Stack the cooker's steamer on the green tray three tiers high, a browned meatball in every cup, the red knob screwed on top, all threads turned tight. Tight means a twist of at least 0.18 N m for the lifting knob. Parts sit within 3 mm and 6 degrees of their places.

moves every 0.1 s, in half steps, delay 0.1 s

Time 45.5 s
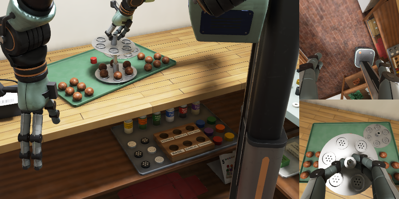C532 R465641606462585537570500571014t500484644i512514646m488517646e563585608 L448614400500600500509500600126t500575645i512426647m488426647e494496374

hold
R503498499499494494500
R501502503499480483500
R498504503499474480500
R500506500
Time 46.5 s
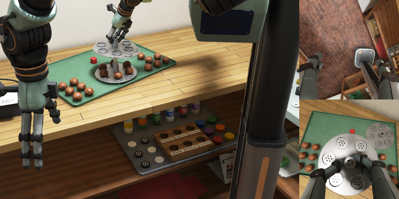C532 R465645606467589532560494580014t500484644i512514646m488517646e562588606 L448614400500600500509500600126t500575645i512426647m488426647e494496374

R503508499t500517493m500483494
R503508499
R503506499
R503502499
hold
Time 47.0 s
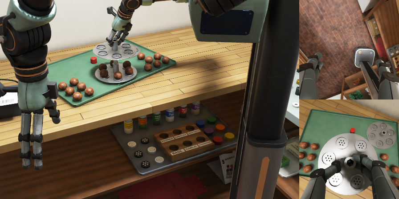C532 R465647606467589532560494580015t500484644i512514646m488517646e562590605 L448614400500600500509500600126t500575645i512426647m488426647e494496374

hold
R503512499
R504528498
R504538498
R504540500
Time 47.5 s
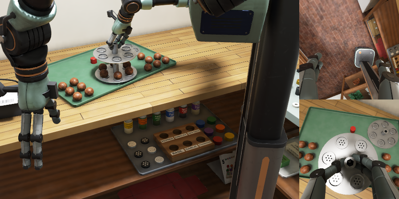C532 R465653606467589532560494580015t500484645i512514646m488517646e563596600 L448614400500600500509500600126t500575645i512426647m488426647e494496374

R506542499
R506536499
R503526499t500517493i500490496
R503516499
R503506499
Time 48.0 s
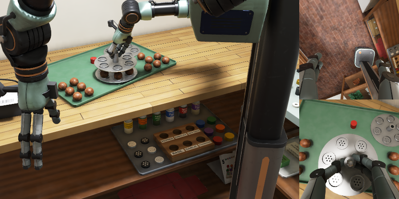C532 R465662606467589532560494580015t500484645i512514646m488517646e564602593 L448614400500600500509500600126t500575645i512426647m488426647e494496374

R503502499t500512495i500493497m500488495
R503502499t500504498i500498499m500496498
Rt500499500i500501500m500501500
Rt500498500i500502500m500502500
Rt500497500i500503500m500503500
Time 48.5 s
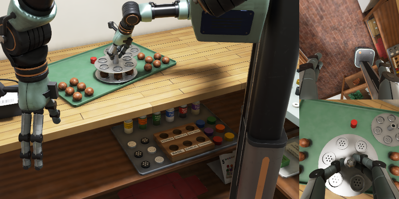C532 R465663606467589532560494580017t500482645i512515646m488518646e564602592 L448614400500600500509500600126t500575645i512426647m488426647e494496374

R503498499t500496500i500504500m500504500
hold
Rt500498500i500503500m500502500
R503494499t500496500i500506500m500503500
R503476499t500491500i500510500m500508500
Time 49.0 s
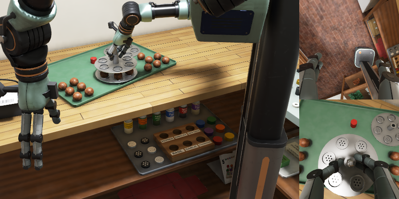C532 R465662606467589532560494580027t500478645i512520646m488523646e564602593 L448614400500600500509500600126t500575645i512426647m488426647e494496374

R498454499500498500500
R484426502497496498500i500507500
R469410504494492494500
R440430501492482487500
R413468494486474481500
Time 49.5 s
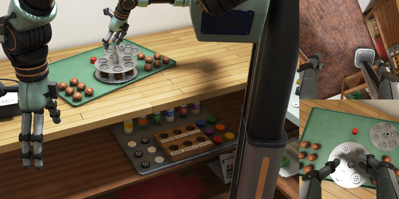C532 R461647606468590528556494583043t500469645i512530646m488530646e560595601 L448614400500600500509500600126t500575645i512426647m488426647e494496374

R397510479482468476500
R391538463482464472500
R402556446485464471500
R414564437489466474500
R433570438492470478500
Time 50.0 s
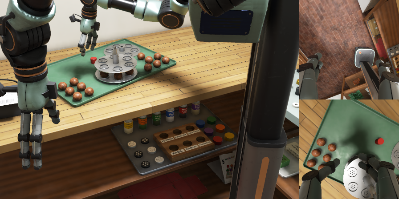C532 R432656595488599505525498597044t500469645i512530646m488530646e517607577 L447615400500600500509500600126t500575645i512426647m488426647e494496374

R451570440496476481500
R464568448496480483500
R480558465498488492500
R493542481499494497500
R502520494
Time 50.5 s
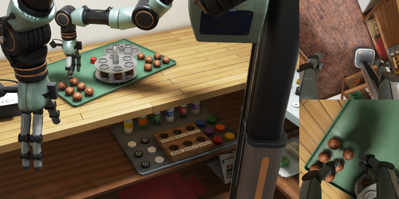C532 R423673583500600500509500600044t500469645i512530646m488530646e500602564 L447615400500600500509500600126t500575645i512426647m488426647e494496374

hold
hold
hold
hold
hold
R501498503
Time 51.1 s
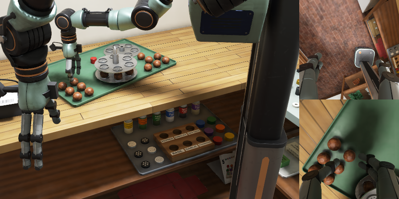C532 R423673583500600500509500600044t500469645i512530646m488530646e500602564 L448614400500600500509500600126t500575645i512426647m488426647e494496374

hold
R503498502
hold
hold
R503518499
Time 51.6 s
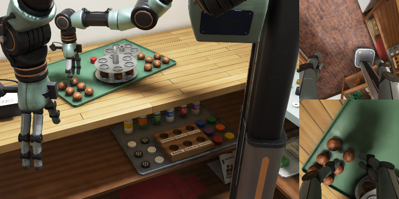C532 R423673584500600500509500600044t500469645i512530646m488530646e500602564 L448614400500600500509500600126t500575645i512426647m488426647e494496374

R503536499t500499500
R501536498t500503500i500498500m500498500
R500524500500500500500t500502500i500497500m500497500
R502512501t500511500i500489500m500489500
Rt500511500i500489500m500489500
